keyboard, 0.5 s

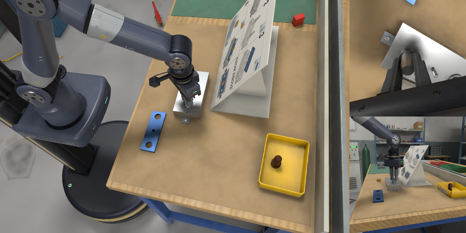R -69 751 490, -1 100 0, -53 0 85, 20. Base. Camera 1678, -13 86 49, 99 15 0

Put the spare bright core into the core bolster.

> f5 x19
